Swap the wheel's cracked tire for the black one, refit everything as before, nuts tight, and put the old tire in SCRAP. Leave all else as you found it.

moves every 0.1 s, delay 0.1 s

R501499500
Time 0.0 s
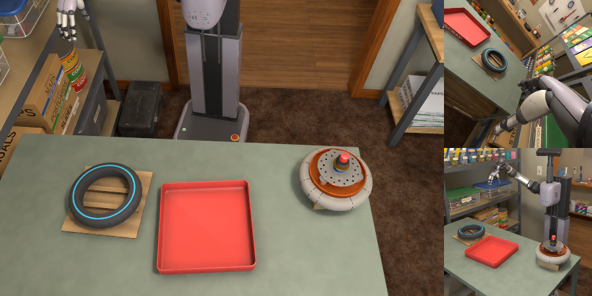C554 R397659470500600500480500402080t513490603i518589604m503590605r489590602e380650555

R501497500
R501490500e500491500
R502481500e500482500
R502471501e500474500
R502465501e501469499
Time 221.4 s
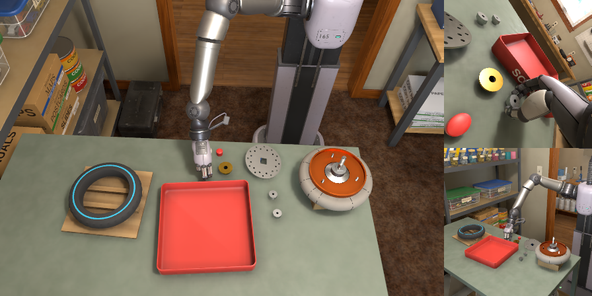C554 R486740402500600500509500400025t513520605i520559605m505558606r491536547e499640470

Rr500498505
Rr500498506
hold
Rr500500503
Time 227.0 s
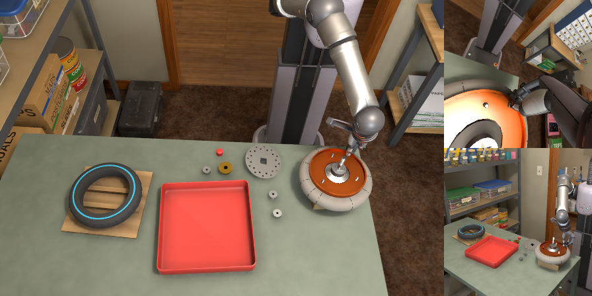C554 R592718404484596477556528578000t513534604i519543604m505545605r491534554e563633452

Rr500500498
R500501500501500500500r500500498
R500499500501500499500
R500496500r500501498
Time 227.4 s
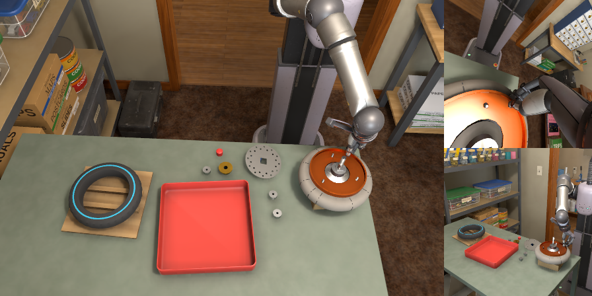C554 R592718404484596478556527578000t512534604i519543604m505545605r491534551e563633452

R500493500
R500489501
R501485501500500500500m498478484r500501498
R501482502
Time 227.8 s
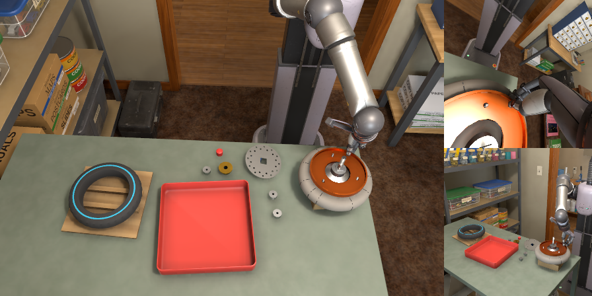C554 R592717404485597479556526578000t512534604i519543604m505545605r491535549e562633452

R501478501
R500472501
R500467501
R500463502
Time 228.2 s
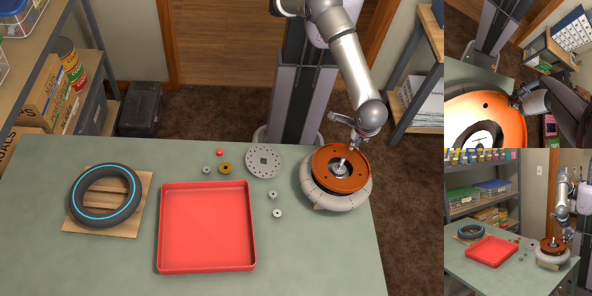C554 R592710404485597479557525579000t513534604i519543604m505545605r491536548e561630453

R501462501499500501500
R501463501
R501467501
R500477501
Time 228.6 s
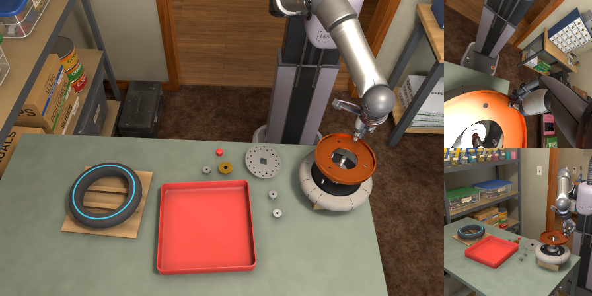C554 R592698404485597479556526578000t513534604i519543604m505545605r491536548e561626456

R500487501
hold
hold
hold
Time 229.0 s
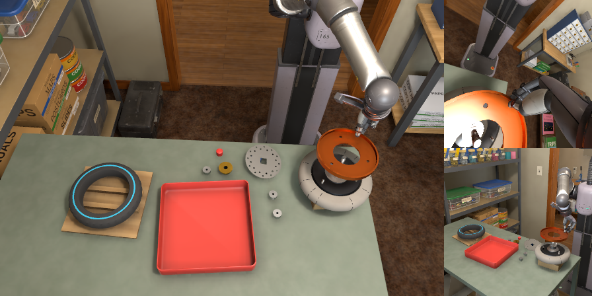C554 R592694404485597479556526578000t513534604i519543604m505545605r491536548e560624457

R490496502499502500500
R478495504499505500500e489489506
R458497505499509500500e478484509
R443502507500513500500e470483510
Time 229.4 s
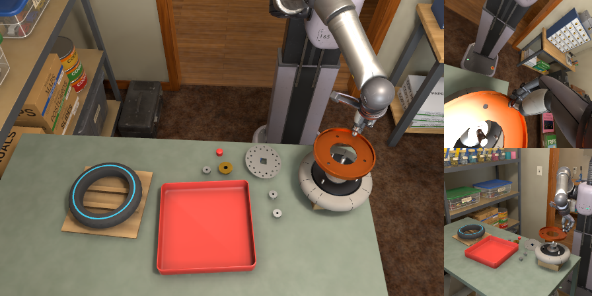C554 R588694404485597479559526577000t512534604i519543604m505545605r491536548e559623458

R431507508500516500500e462484510
R425512508500517500500e459487510
R423515508500518500500e458492509
R423517509500518500500e458496508
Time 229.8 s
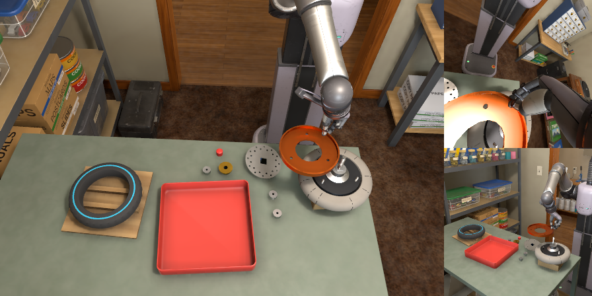C554 R567696406482597482571525566000t512534604i519543604m505545605r491536548e548618461

R424519509500518500500e459500507
R424520509499518500500
R424522509500518501500
R425524509500518501500
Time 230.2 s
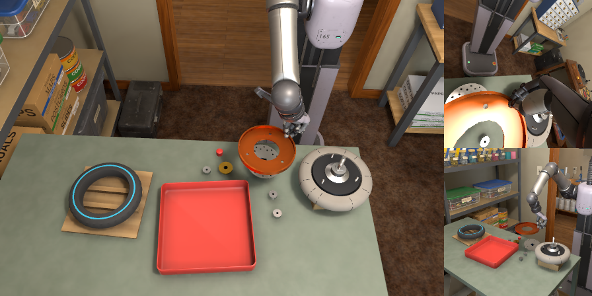C554 R542703408480597486583524551000t512534604i519543604m505545605r491536548e535617463

R426526509500518501500
R426528508499518501500
R427530508499518501500e464524500
R429532508500518500500e466529499
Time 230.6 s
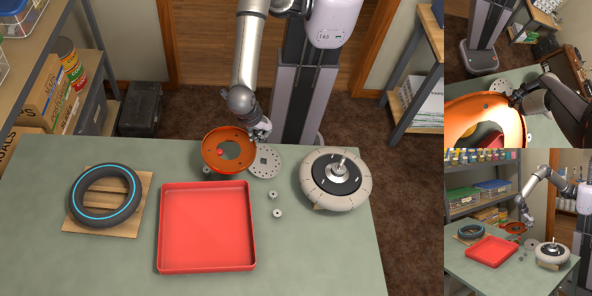C554 R518711410478597491591524534000t512534604i519543604m505545605r491536548e521622464

R432535507500518500500e469533497
R436537507500517501500
R444538506499515501500
R452538506499514501500
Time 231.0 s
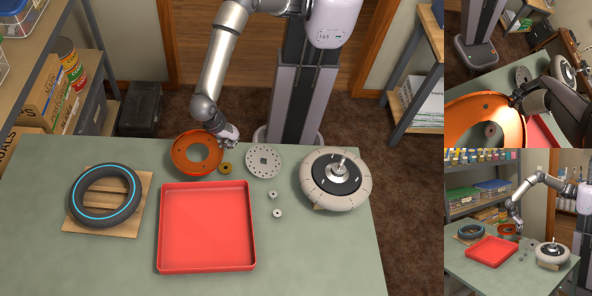C554 R496723412477597496596523515000t512534604i519543604m505545605r491536548e511632463

R464537505499512501500
R474536504499511501500
R484530502500508501500
R491524502500505501500t508542468i495480488m498478483r500500499
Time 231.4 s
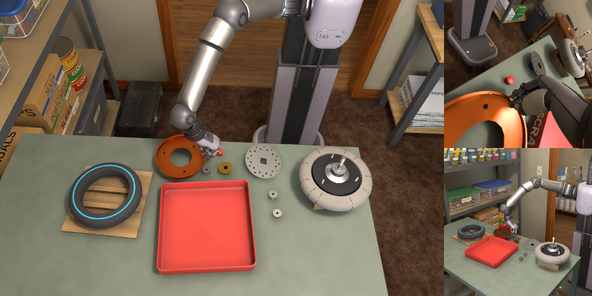C554 R484735413477597498597523502000t512534604i519543604m505545605r491536548e504644462

R497517501500503501500
R500513501t506535479i496484491m498482488
R501508501t502513495i499495498m500494497
Rt500499500i500501500m500501500r500500501
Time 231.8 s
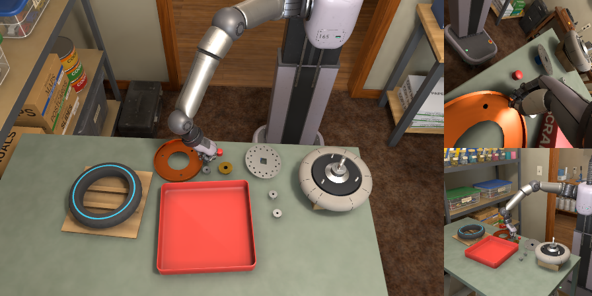C554 R483742414477597499597523499000t512534604i519543604m505545605r491536547e503650461

R501501501t500498500i500502500m500503500
Rt500497500i500503500m500504500
Rt500497500i500504500m500505500
Rt500495499i500506500m500504500r500499503
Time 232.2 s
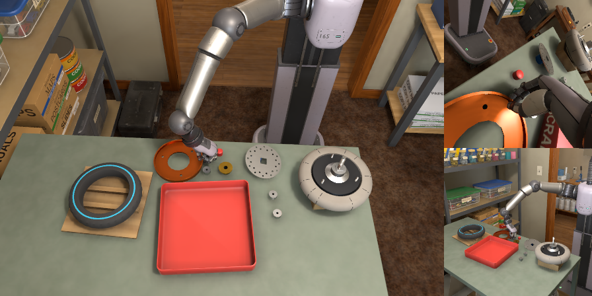C554 R483742414476597499597524499004t513530604i520546604m505548605r491536548e503650461

Rt500495500i500505501r500499504
Rt500496500i500506501m500503501r500499505
Rt500499501i501506502r500499504
Ri501507502m500503501r500499504
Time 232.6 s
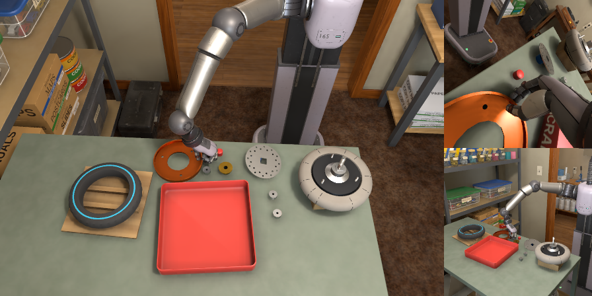C554 R483742414476597499597524499011t513526604i519548604m505550604r491535552e503650461

Rt500501500i501507502m500504501
Ri501508503m500504502
hold
Ri502508502
R502501500i502509502
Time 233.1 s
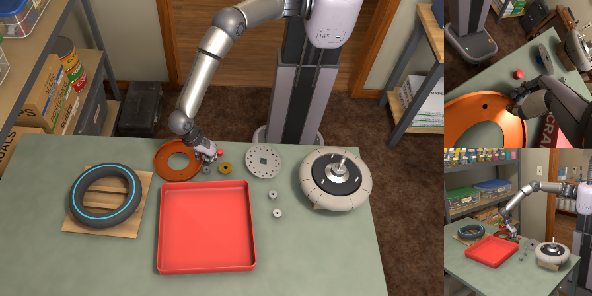C554 R483742414476597499597524499011t513527604i519549605m505552605r491534555e503650461

hold
Ri502509502
Ri501509502
R502500501i501509502
R502494501i501509502
R501485501t500496500i501514501m500506500
R501469501t500488500i501522499m500513499
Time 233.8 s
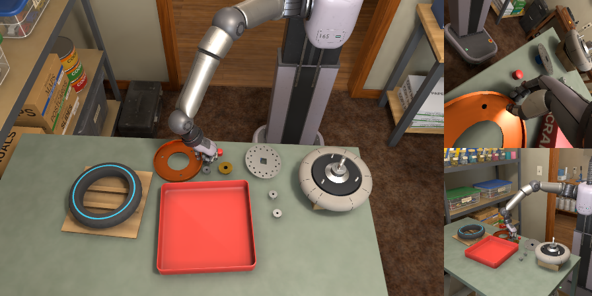C554 R483741413476597499597524499014t513527604i520553606m505554606r491534555e503650461

R501453501t500481500i500518498m500517499
R501436501i499508499
R502423501i499500500e508457515
R501414501m500502500e511456517
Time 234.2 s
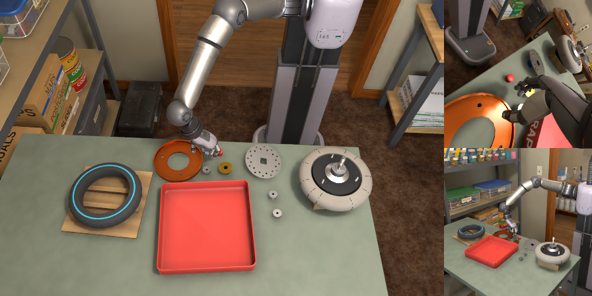C554 R483729413476597499597524499049t513511605i520574605m505570605r491534555e503642464

R501412501i500498500e512460517
R501416502e511466515
R501426502
R501448502
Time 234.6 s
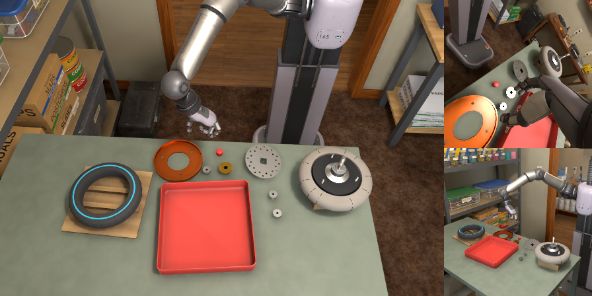C554 R483703413476597499597524499052t512507604i520572605m505572605r491534555e507628470

R501471501
hold
hold
hold
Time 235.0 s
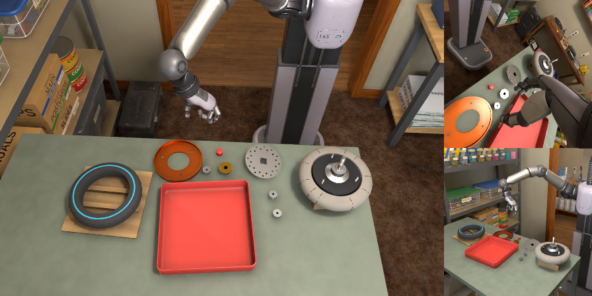C554 R483690414476597499597524499052t512507604i520572605m505572605r491534555e508624472

hold
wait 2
R502500501
R505501502502499501500
R511505503506498503500e504500497
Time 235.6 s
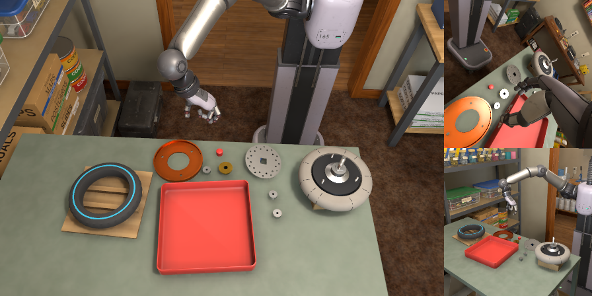C554 R483690414476597499597524499052t512507604i520572605m505572605r491534555e509624472

R520509504510496506500e508499494
R528513506515494510500e512498491
R536516507518492514500e516497489
R542518509521489520500e521496486
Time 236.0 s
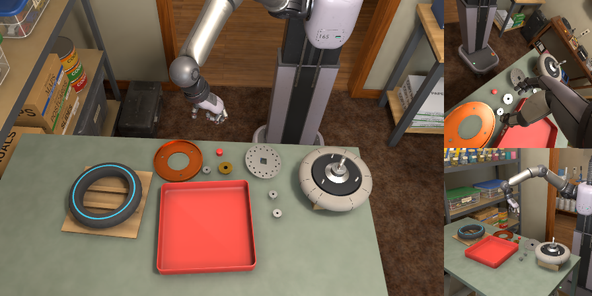C554 R488693415469595509595531506052t512507604i520572605m505572605r491534555e511623470

R546519510521486525500e525496485
R550518509519482531500e529496484
R553517506514477535500e532497484
R556515501508472538500e535498483
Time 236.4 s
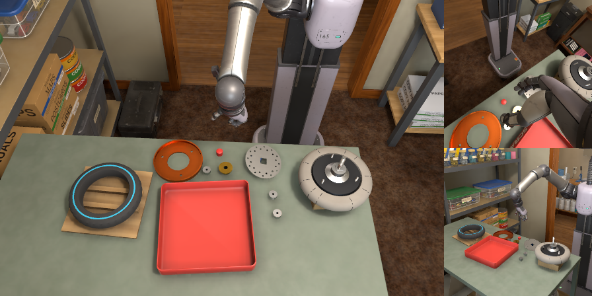C554 R502698418442579522581551529052t512507604i520572605m505572605r491534555e518622466

R560513496501467539500e538499484
R566511490493463537500e540500485
R575510487485459533500e540501487
R584509486479455526500e540502489
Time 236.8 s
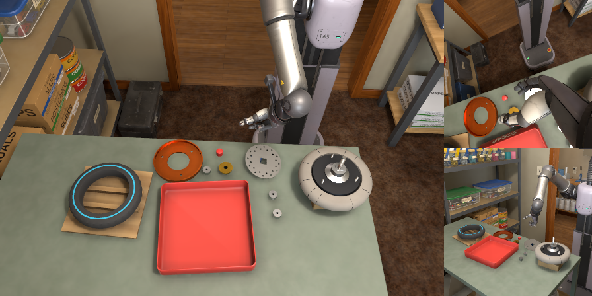C554 R519702416412547496538577552052t512507604i520572605m505572605r491534555e530622461

R592509488475453517500e539502491
R599509493473453508500e537503492
R601508500474454500500e534503494
R600508509476456494500e531504496
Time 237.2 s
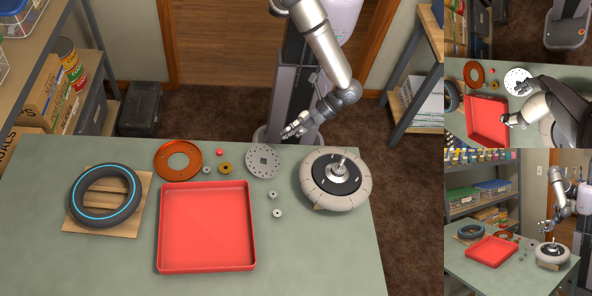C554 R548704411420521444498593538052t512507604i520572605m505572605r491534555e542622457

R594507516480460490500e528504497
R584505521485465488500e524504498
R570503523489471487500e519503499
R553502521493478489500e514502500
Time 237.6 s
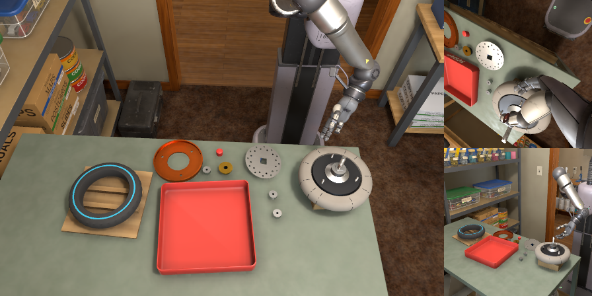C554 R578706415453512412496599515052t512507604i520572605m505572605r491534555e552624456

R535501515495485492500e509502500
R519500509
hold
hold
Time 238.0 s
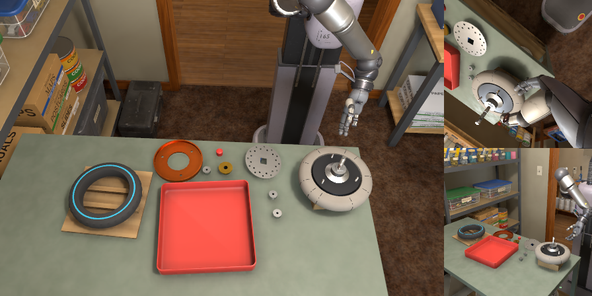C554 R590707419469510405503599510052t512507604i520572605m505572605r491534555e556624456

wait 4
R500500500
hold
R500500500
hold
hold
R500515499
R500532499
R501546498e518531484
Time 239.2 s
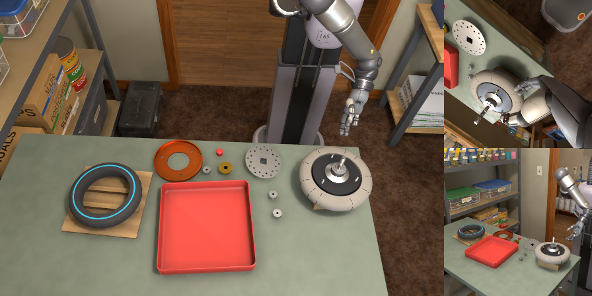C554 R590707419470510405503599510052t512507604i520572605m505572605r491534555e556625456

R500550496e518536483
R498542491
R495529486
R494516483
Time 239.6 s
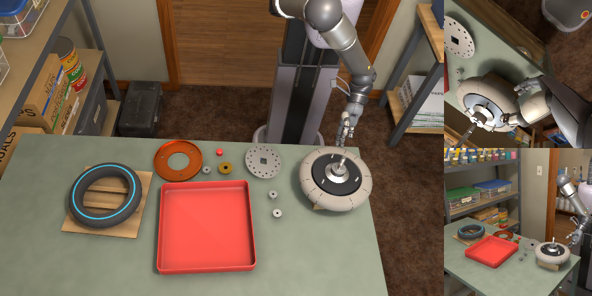C554 R590722417469510405503599510052t512507604i520572605m505572605r491534555e562635451

R494508482
R495503483
R495502484
R496501489
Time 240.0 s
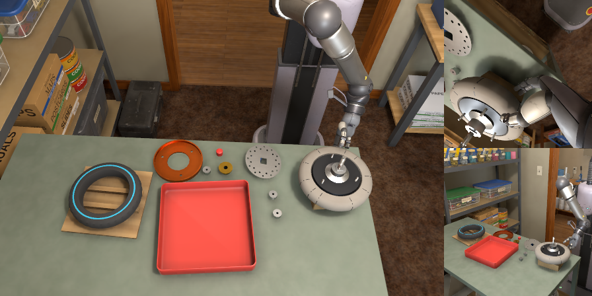C554 R588726412469510405503599510052t512507604i520572605m505572605r491534555e562638450

R498500494
hold
Rt500505500i500496500m500496500
Ri500495500m500495500
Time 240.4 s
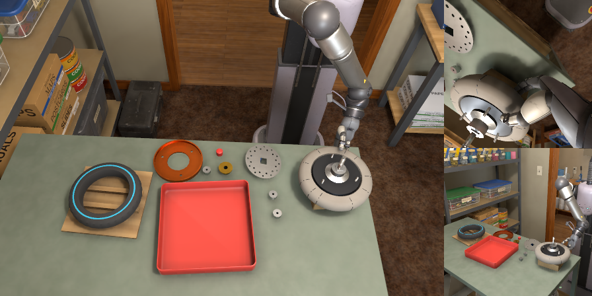C554 R587726409470510405503599510052t512507604i520572605m505572605r491534555e561638449

Rt500505500i500495500m500495500
Rt500504500i500495500m500495500
Rt500504500i500495500m500495500
Rt500504500i500495500m500495500
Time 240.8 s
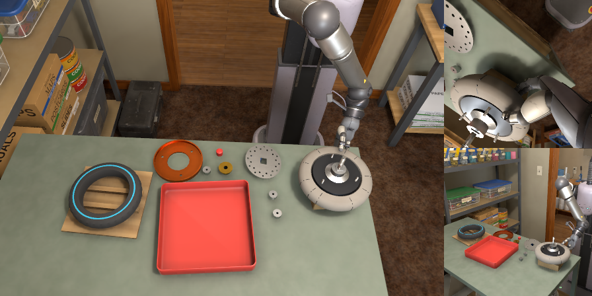C554 R587726409470510405503599510041t513512604i520566605m505566605r491534555e561638449

Rt500499500i500499500m500497500
Rt501513498i499493499m500494498r500500499
Rt502528492i498486497m500487495r500500497
Rt504538486i498481495m499482493
hold
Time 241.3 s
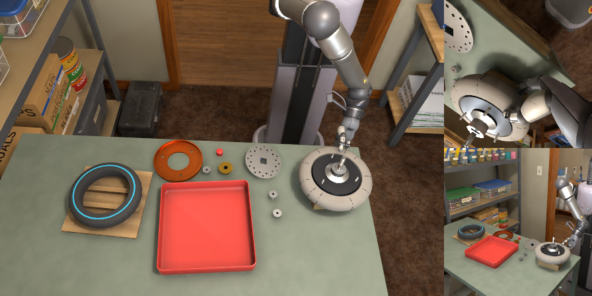C554 R587726409470510405503599510034t513516604i520563605m506563605r491534554e561638449

Rt504538485i498479494m499480493r500500498
Rr500500498
Rr500500498
Rr500500498
hold
Rr500501498
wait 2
R501500501496500501500r500501498
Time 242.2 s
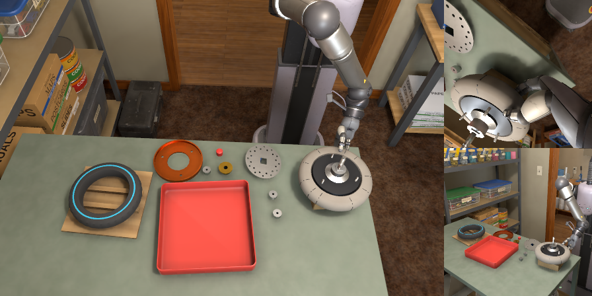C554 R587726409470510405503599510033t512516604i519562605m505562605r491535549e561638449

R501500501492500502500
R501499501489500504500e512510499
R501498500488500504500e508513497
R500495500490500503500e500511496
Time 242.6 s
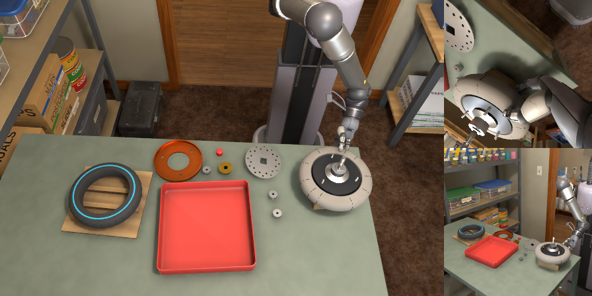C554 R587727409469504405501600504033t512516604i519562605m505562605r491536547e563639449

R500490500e495505497
R499485500e491497499
R499481499
R500477500
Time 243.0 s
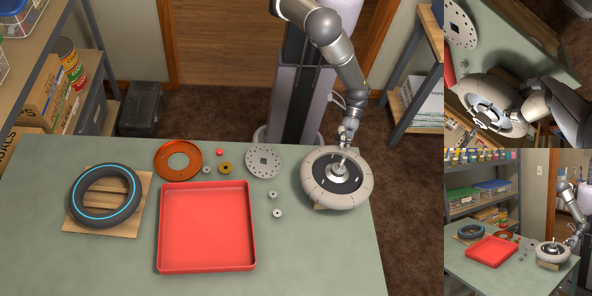C554 R587725409469497405499600497033t513516605i519562605m505562605r491536547e562641448

R501473500
R501468500
R500464500
R500458501
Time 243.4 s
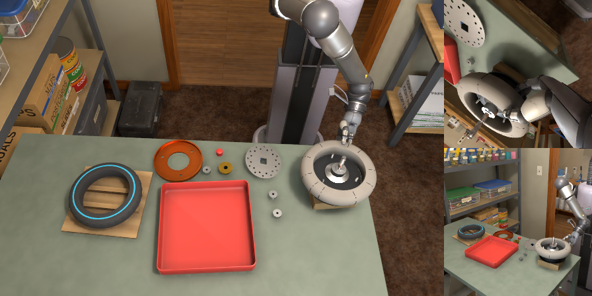C554 R587717409470497405499600497033t513516605i519562605m505561605r491536547e560636450

R500453502
R501449502
R501449502
R501453502
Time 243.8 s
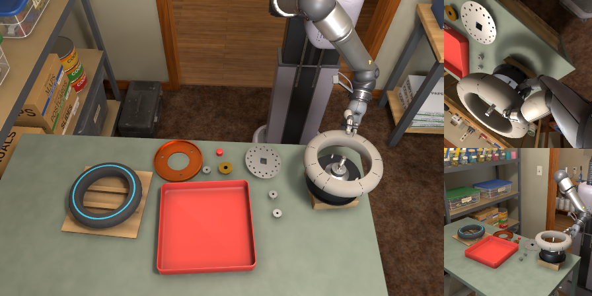C554 R587704409469497405499600497033t513516605i519562605m505561605r491536547e556626455

R501460502t502539484m500482494
R501470501
R500479501
hold
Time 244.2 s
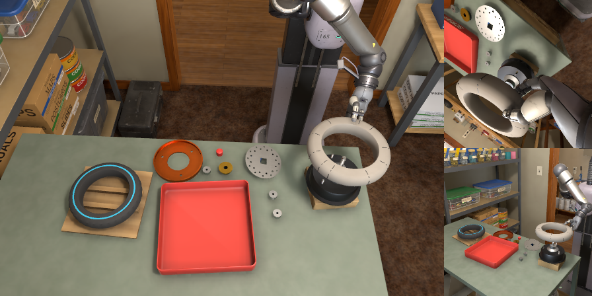C554 R587691409469497405499600497033t512516605i519562605m506562605r491536547e551618460

hold
hold
hold
hold
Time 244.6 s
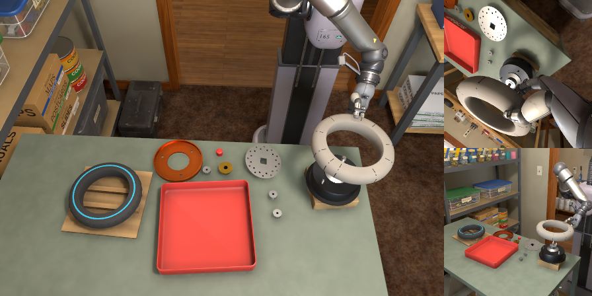C554 R587689409470497405499600497033t510516604i520561605m506562605r491536547e551617462

Rt506538484
hold
R501497502
hold
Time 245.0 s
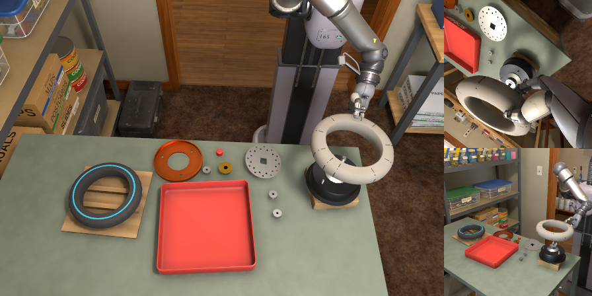C554 R587689409469497405499600497033t510516604i520561605m506562605r491536547e551617462

hold
Rt507538484
hold
hold
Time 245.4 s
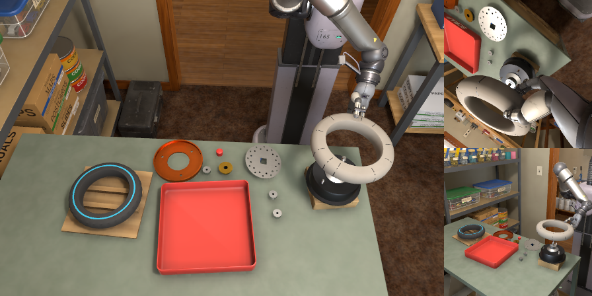C554 R587689409469497405499600497033t511516605i520561605m506562605r491536547e551617462

B502497500
B509489500
B518476500
R497500498497500501500 B526465501
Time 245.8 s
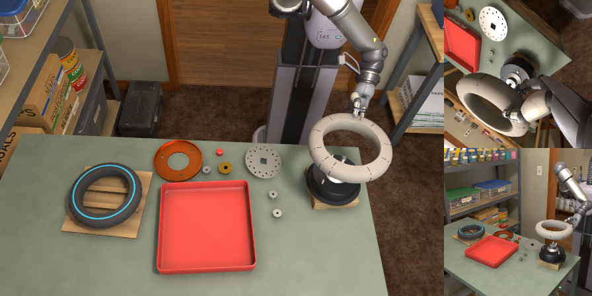C554 R587688409469496405499600496033t513516605i520562605m506562605r491536547e549617460

Re500503497 B532457501
B535453500
B534453500
B531457501
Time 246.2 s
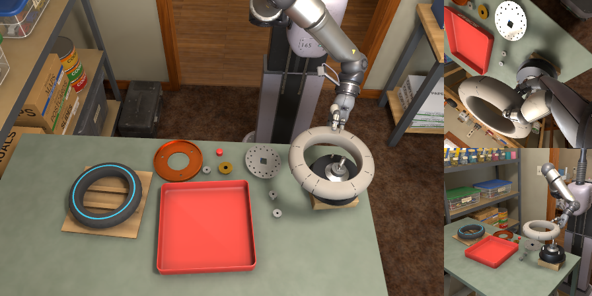C554 R568689396470495405498600496033t513516605i520562605m506562604r491536547e532617448

R502497503 B526465501
B518476500
B508489500
hold
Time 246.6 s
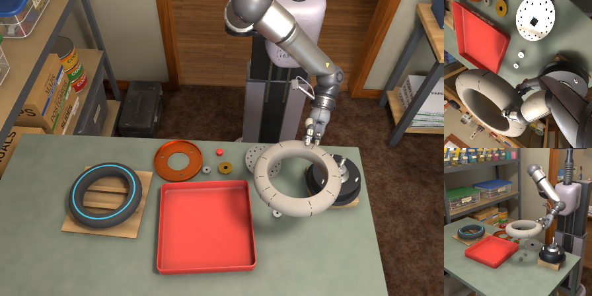C554 R552689385470496405499600496033t515516605i519562605m506561605r491536547e516617437

hold
Rt502539483
hold
hold
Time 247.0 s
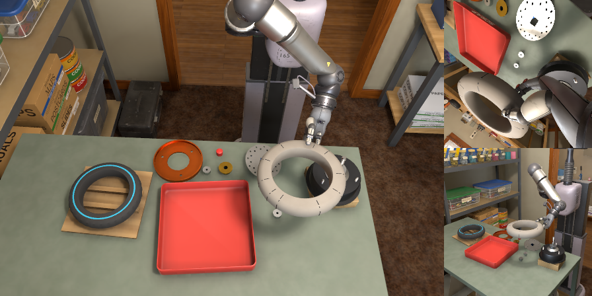C554 R553688386470495405498600495033t515516605i519562605m506561604r491536547e515617437

hold
hold
hold
R488501497501503500500
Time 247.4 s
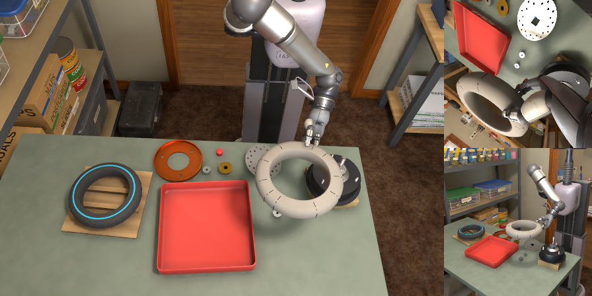C554 R552689385470495405498600496033t514516605i519562605m506562605r491536547e515618437

R473505491504506499500
R456509485507510497500e465505497
R444512481510512495500
R437514478511514494500
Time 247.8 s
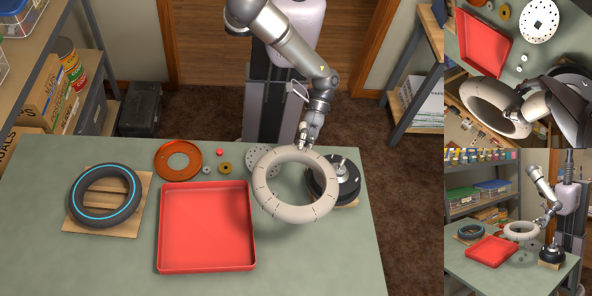C554 R546690383465500406500600500033t513516605i519562605m506562604r491536547e510618437

R434515477511515494500
R434516477511515493500e455515502
R435516477511515493500e456518502
R435517477511515493500
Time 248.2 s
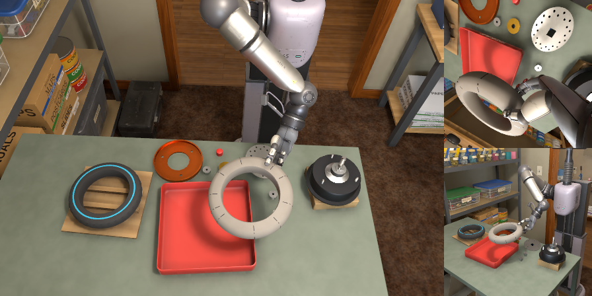C554 R525696376452516414508599514033t513516605i519562605m506562605r491536547e495621437

R436518477510514493500
R444518480509513493500
R454517484507511494500
R471512491
